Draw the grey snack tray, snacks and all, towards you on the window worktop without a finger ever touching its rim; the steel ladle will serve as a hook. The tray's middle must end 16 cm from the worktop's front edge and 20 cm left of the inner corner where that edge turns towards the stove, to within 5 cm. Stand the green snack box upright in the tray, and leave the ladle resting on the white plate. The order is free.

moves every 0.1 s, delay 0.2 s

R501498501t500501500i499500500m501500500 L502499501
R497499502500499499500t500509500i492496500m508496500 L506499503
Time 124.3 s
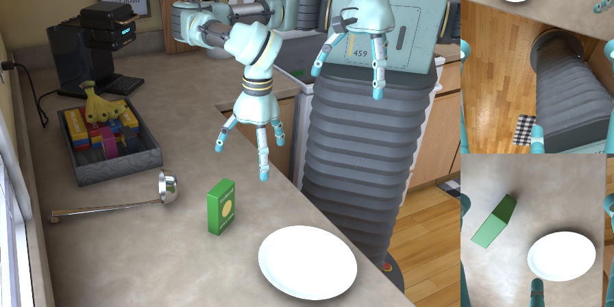C533 R516626444500600500594500467142t500418647i571541647m429541647e480571504 L565581444500600500406500533142t500582647i571459647m429459647e634535443

R490500505499496498500t500512500i490494500m510494500 L512499506
R481501508498493496500t500511500i491494500m509494500 L520499509
R473501511498490495500t500508499i491495499m509495499 L527499512
R466501514497488493500t500506500i491495500m509495500 L533499515
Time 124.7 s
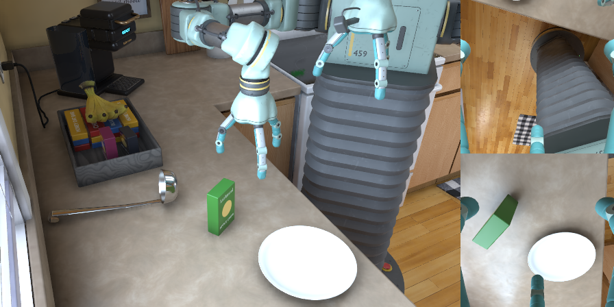C533 R513627444502600500595498470125t500430647i561535647m439535647e479571507 L567581445500600500406500533142t500582647i571459647m429459647e637535443

R462501515497487493500t500505500i491495500m509495500 L537499517
R460502515497486492500t500506500i490494500m510494500 L540499517
R460503515497486492500t500507500i490494500m510494500 L540499517
R460503515497486492500t500508500i490494500m510494500 L537499516
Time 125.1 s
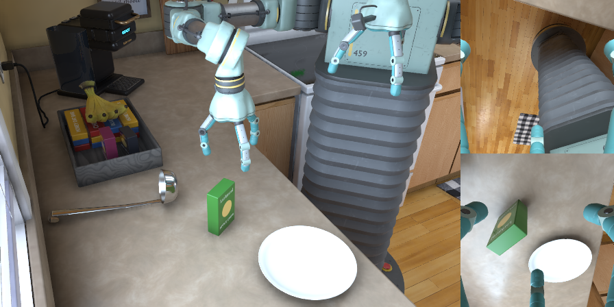C533 R502627448510599498598490483104t500437647i551529647m449529647e473573516 L577581450500600500406500533142t500582647i571459647m429459647e646536440

R460503515497486492500t500508500i490494500m510494500 L533499514
R459503515497486492500t500508500i490494500m510494500 L528499512
R459503516497485492500t500508500i491495500m509495500 L522499510
R459503516496485492500t500508500i496497500m504497500 L516499507
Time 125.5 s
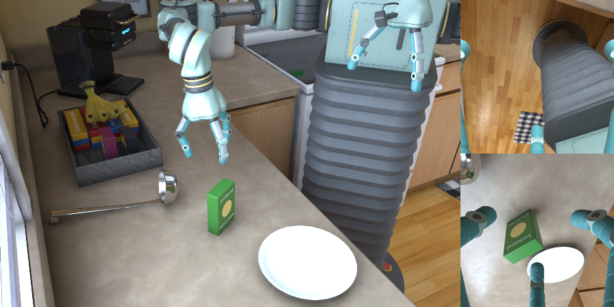C533 R490629453519598497598481498079t500447647i539522647m461522647e469574525 L588581454500600500406500533142t500582647i571459647m429459647e655536439

R460504515496485492500t500511500i497498500m503498500
R461505515496486493500t500501500
R462507514495486493500t500508498i486492496m514492496
R464508514495486493500t500504500i499500500m501500500
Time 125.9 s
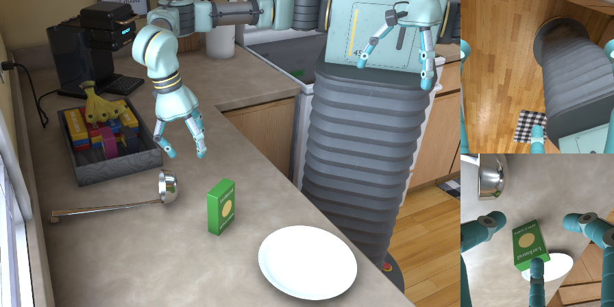C533 R477630457528596497595472514065t500457647i534519647m466519647e468575529 L591581456500600500406500533142t500582647i571459647m429459647e658536439

R465508514494487492500i501501500m499501500
R468508513495487493500t500503500i499500500m501500500
R471508511495488494500t500502500i503502500m497502500
R476507509496490495500
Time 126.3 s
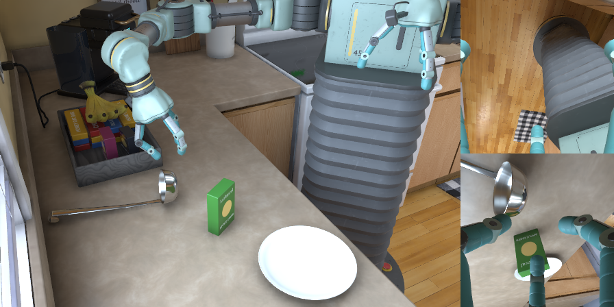C533 R466633461537593496589466529057t500461647i530518646m470518646e468576530 L591581456500600500406500533142t500582647i571459647m429459647e658536439

R482505507496492496500
R488503506
hold
hold
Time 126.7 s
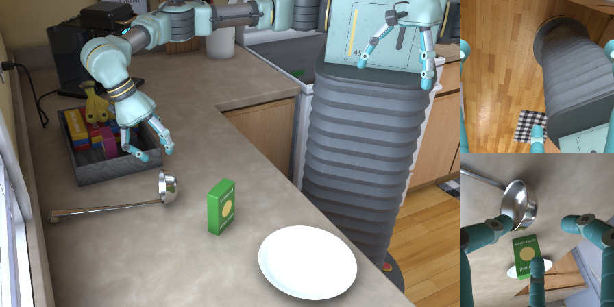C533 R459636463542591496584462539059t500462646i532519646m468519646e468577528 L591581456500600500406500533142t500582647i571459647m429459647e658536439

hold
R502498501
R502498501500500500500
hold
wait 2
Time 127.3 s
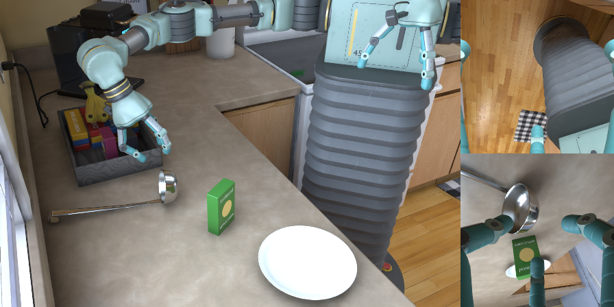C533 R458636463543590496584462540059t500462646i532519646m468519646e468577527 L591581456500600500406500533142t500582647i571459647m429459647e658536439

hold
hold
R503498501 L502498502
R504497502 L503497502
hold
L503498502
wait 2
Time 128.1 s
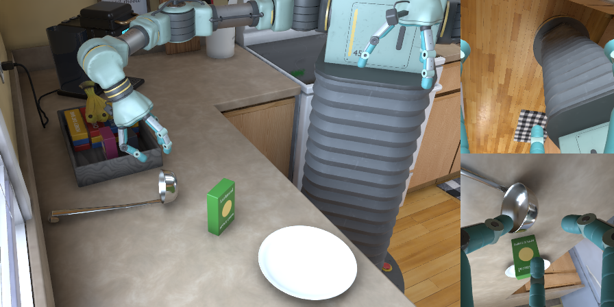C533 R458635464543590496584462540059t500462646i532519646m468519646e468577528 L592581456500600500406500533142t500582647i571459647m429459647e658536439

hold
R508506495501499497500
R515514490503498493500
R520522488504497491500
R522525490504497490500
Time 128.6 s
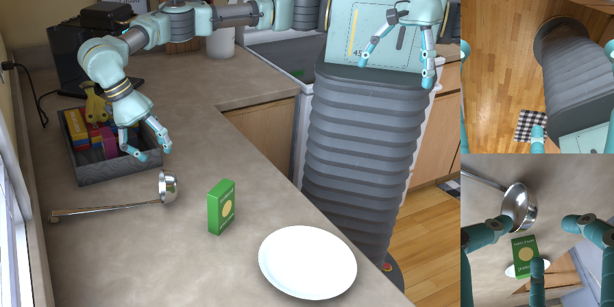C533 R459636463544590497583461540059t500462646i532519646m468519646e469578525 L592581456500600500406500533142t500582647i571459647m429459647e658536439

R521526495504497492500
R519525499503498493500
R517523502
R515518502
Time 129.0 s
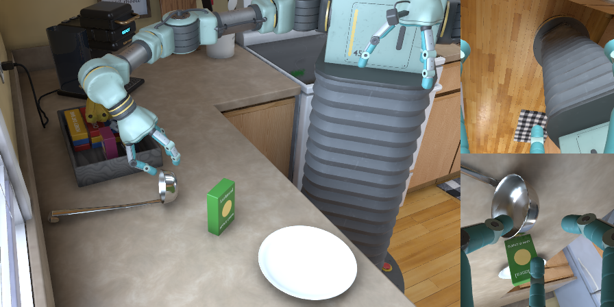C533 R465644460553585502577451540059t500462646i532519646m468519646e473584518 L592581456500600500406500533142t500582647i571459647m429459647e658536439

R511512502
hold
hold
hold
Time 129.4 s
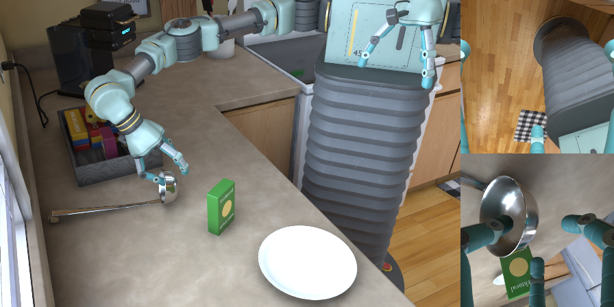C533 R469650460555584504576449540059t500462646i532519646m468519646e473587518 L592581456500600500406500533142t500582647i571459647m429459647e658536439

R503498501
hold
hold
Rt500504500i497498500m503498500
hold
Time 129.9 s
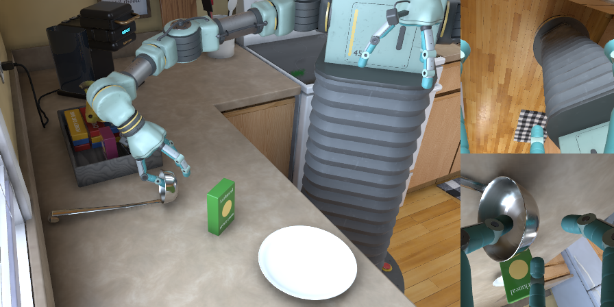C533 R469650460555584504576449540059t500463646i532519646m468519646e473587518 L592581456500600500406500533142t500582647i571459647m429459647e658536439

Rt500504500i496498500m504498500
Rt500504500i497498500m503498500
Rt500504500i497498500m503498500
Rt500504500i497498500m503498500
Rt500504500i497498500m503498500
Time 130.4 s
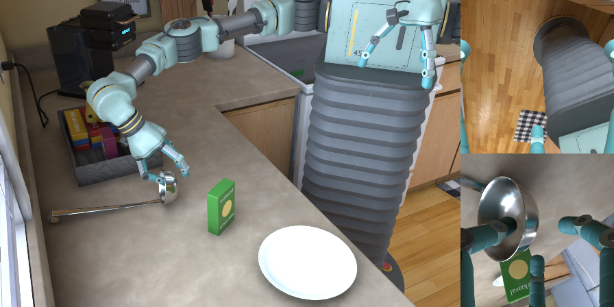C533 R469650460555584504576449540049t500468646i528517646m472517646e473587518 L592581456500600500406500533142t500582647i571459647m429459647e658536439

Rt500504500i497498500m503498500
Rt500504500i497498500m503498500
Rt500504500i497498500m503498500
Rt500504501i497498501m503498501
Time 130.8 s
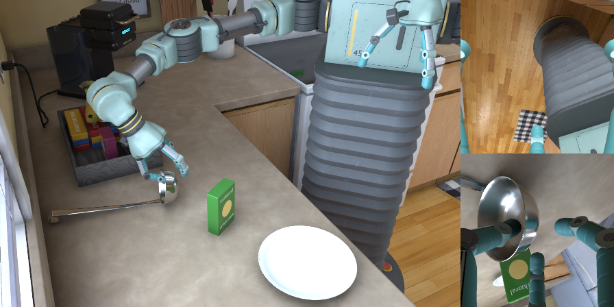C533 R469650460555584504576449540041t500473646i525514646m475514646e473587518 L592581456500600500406500533142t500582647i571459647m429459647e658536439

Rt500504501i497498501m503498501
Rt500505500i496498500m504498500
Rt500506500i495497500m505497500
Rt500506500i495497500m505497500
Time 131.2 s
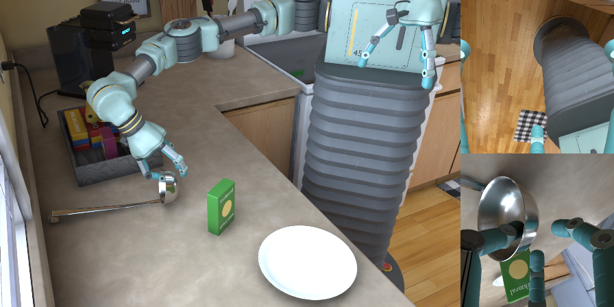C533 R469650460555584504576449540032t500478647i522512647m478512647e473587518 L592581456500600500406500533142t500582647i571459647m429459647e658536439

Rt500506500i496498500m504498500
Rt500506500i495497500m505497500
Rt500501500i495497500m505497500
Ri495497500m505497500
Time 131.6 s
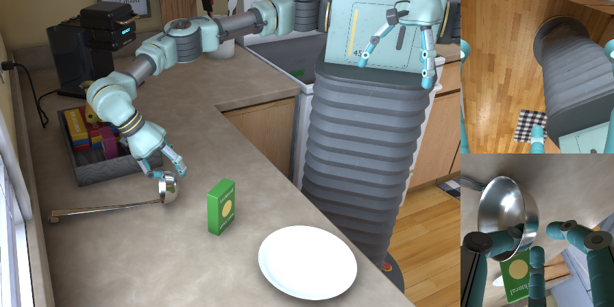C533 R469650460555584504576449540020t500485647i517509647m483509647e473587518 L592581456500600500406500533142t500582647i571459647m429459647e658536439

Ri495497500m505497500
Ri495497500m505497500
Ri495497500m505497500
Ri495497499m505497499
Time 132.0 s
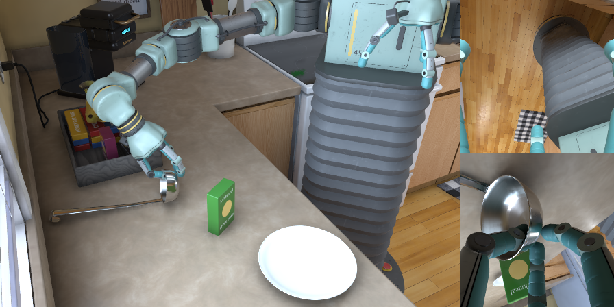C533 R469650460555584504576449540011t500485647i511506647m489506647e473587518 L592581456500600500406500533142t500582647i571459647m429459647e658536439

Ri495497499m505497499
Rt500508496i491495494m509495494
Rt500518490i480489484m520489484
Rt500527482i470483471m531483471
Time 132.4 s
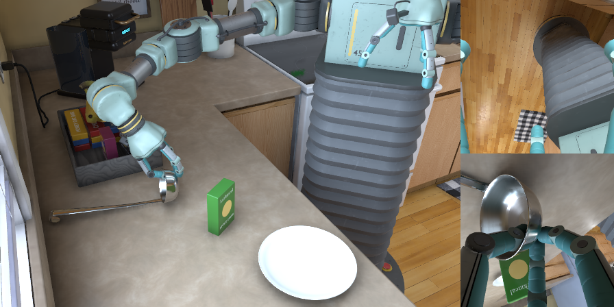C533 R469650460555584504576449540004t500485647i507503647m493503647e473587518 L592581456500600500406500533142t500582647i571459647m429459647e658536439

Rt500528481i468482468m532482468
Ri469483469
Rt500526483
hold
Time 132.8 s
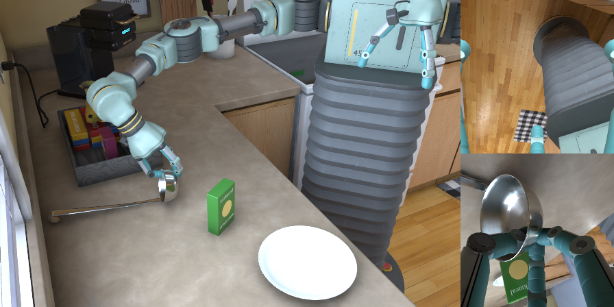C533 R469651460555584504576449540000t500490645i505502645m495503645e473587518 L592581456500600500406500533142t500582647i571459647m429459647e658536439

Rm531482469
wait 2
R502496501
R502483502
R503468502
R505452507
R508444515i469482470
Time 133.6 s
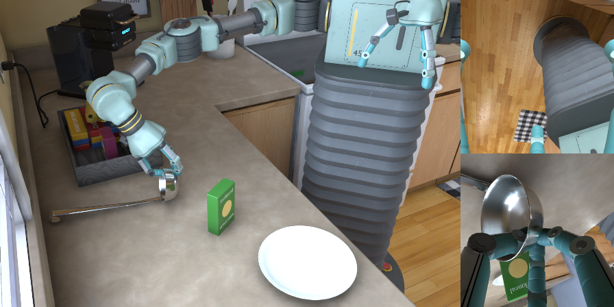C533 R469647460555584504576448540000t500490645i505502645m495503645e472585519 L591581456500600500406500533142t500582647i571459647m429459647e658536439

R514447530499501500500
R521455545498502500500
R526465557498503500500
R530471565498503500500
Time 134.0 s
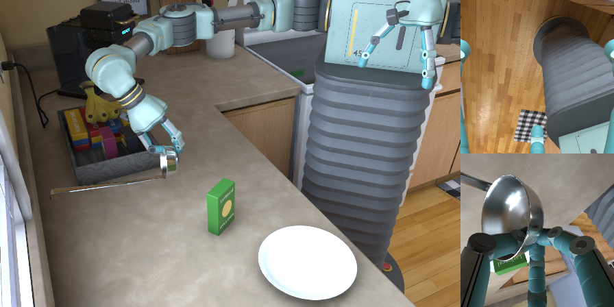C533 R472632466555584503576449540000t500490645i505502645m495503645e467578531 L592581456500600500406500533142t500582647i571459647m429459647e658536439

R532477568498503500500
R533481570498503500500
R533487571498502500500
R533491571498502500500
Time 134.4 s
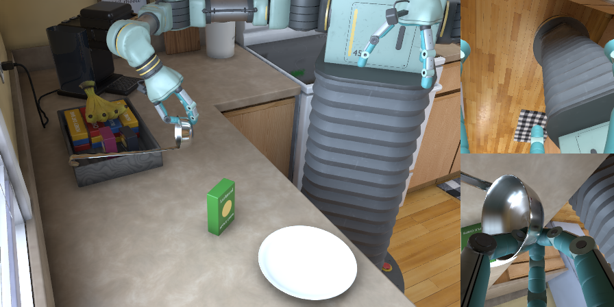C533 R481624486555584499578450539000t500490645i505502645m495502645e464577556 L591581456500600500406500533142t500582647i571459647m429459647e658536439

R533495571498502501500
R534498572498503500500
R533500572498503501500e523501575
R533503571498503500500e529503574
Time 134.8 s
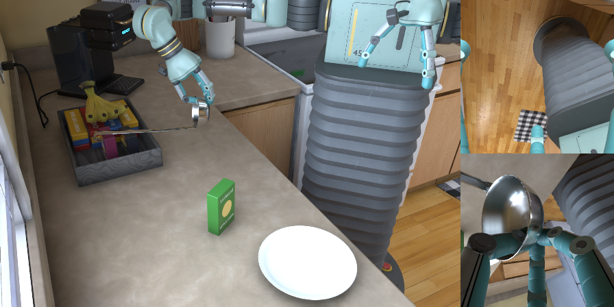C533 R490623508554584495579451538000t500490645i505502645m495502645e467577581 L592581456500600500406500533142t500582647i571459647m429459647e659536439

R532506570e534504571
R532509567498502500500e539505568
R528509557e538504558 Le498501500
R523508546499502500500
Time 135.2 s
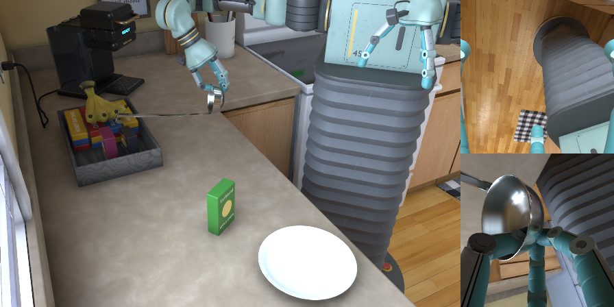C533 R499625530554584492580452536000t500490645i505502645m495502645e477578604 L592581456500600500406500533142t500582647i571459647m429459647e658536439

R515504529
R508502516
R503500506500500501500
hold
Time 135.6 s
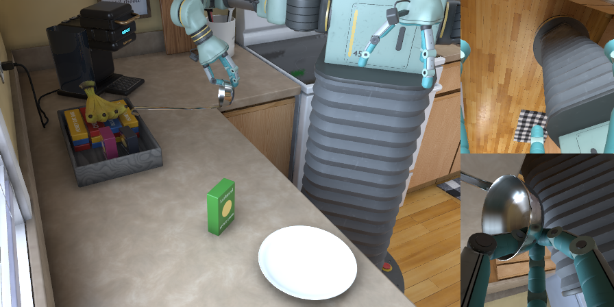C533 R505627541554584490581453535000t500490645i505502645m495502645e486578616 L592581456500600500406500533142t500582647i571459647m429459647e658537439

hold
hold
R502512501497499502500
R502526502494498503500
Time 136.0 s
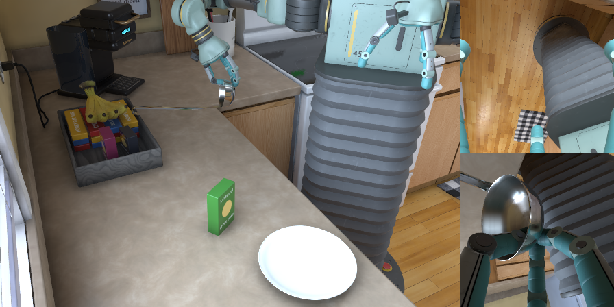C533 R505627542553584490581453536000t500490645i505502645m495502645e486578617 L591581456500600500406500533142t500582647i571459647m429459647e658537439

R502538501494498503500
R502541502495498503500e504507504
R503537507495498502500e506507505
R506530513494497500500e512508512
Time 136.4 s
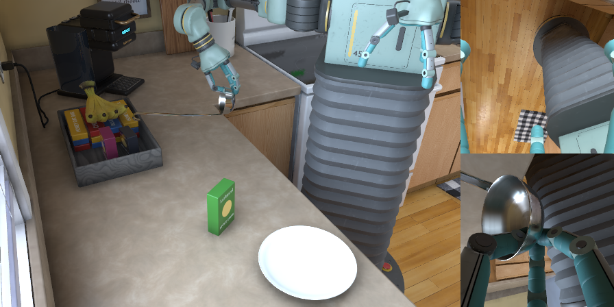C533 R505637542552585487581457539000t500490645i505502645m495502645e488579618 L592581456500600500406500533142t500582647i571459647m429459647e658537439

R509520523491495499500
R513510533489493497500
R515503540487492497500
R519499545487491496500e544494534
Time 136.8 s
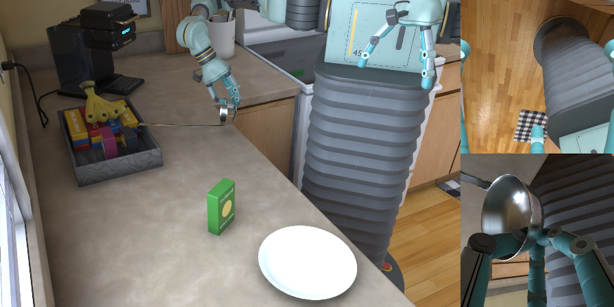C533 R507645548554582482578460548000t500489645i505502645m495502645e493581624 L591581456500600500406500533142t500582647i571459647m429459647e658537439

R520498548488490496500e544490532
R521498549488490495500e543490528
R521498550489490495500e540486523
R520499550490491494500e536484519
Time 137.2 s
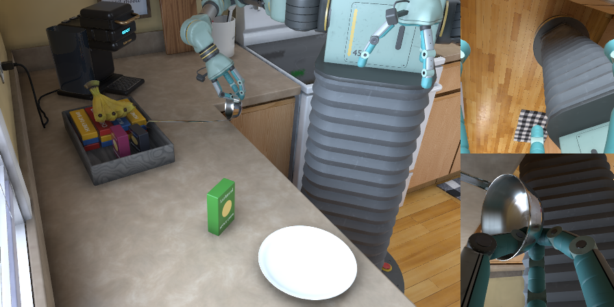C533 R511645560558578477572463559000t500489645i505502645m495502645e507578634 L592581456500600500406500533142t500582647i571459647m429459647e659536439

R520498550491491495500e531477514
R520498550492492495500e523466508
R520498550493492496500e515457502
R519498550494492496500e508453497
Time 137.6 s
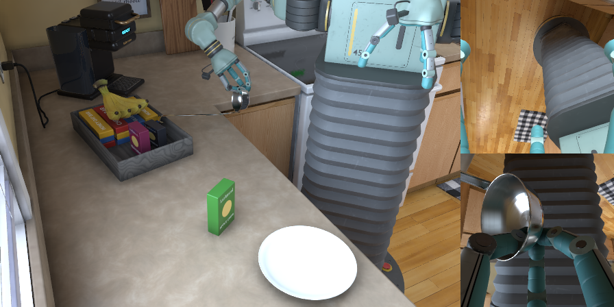C533 R517645575565572475564466569000t500489645i505502645m495502645e518572640 L591581456500600500406500533142t500582647i571459647m429459647e658536439

R519498550495492496500e501453492
R518498550496492497500e496455488
R519498550497493497500e493458486
R518498550497493497500e490462484
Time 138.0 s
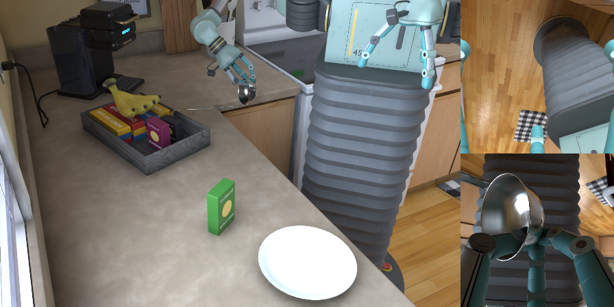C533 R522645590569568476557469576000t500489645i505502645m495502645e520558639 L592581456500600500406500533142t500582647i571459647m429459647e658536439

R517498547497494497500e488469484
R515498541498494498500e488477486
R511498528e490484489
Re494492494
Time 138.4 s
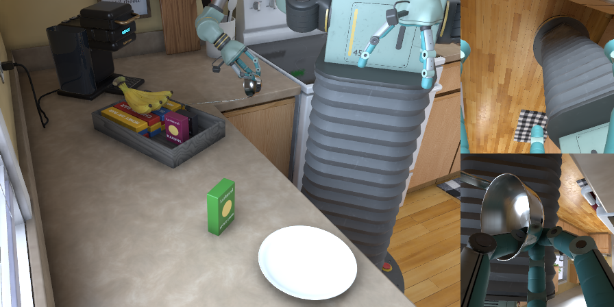C533 R526645604573565478551470580000t500489645i505502645m495502645e517548634 L591581456500600500406500533142t500582647i571459647m429459647e658537439

R505498507
R503498503
hold
hold
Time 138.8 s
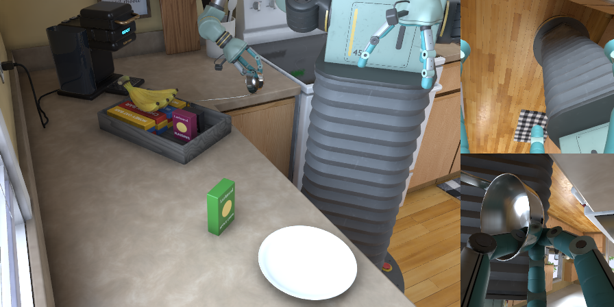C533 R527645608573565480549470582000t500489645i505502645m495502645e516545633 L591581456500600500406500533142t500582647i571459647m429459647e658536439

R498491498497500500500e494494494
R494483493493500500500e492487490
R490474487487501501500e491481486
R486470480483501501500e490479484
R481469469482502502500e482477477
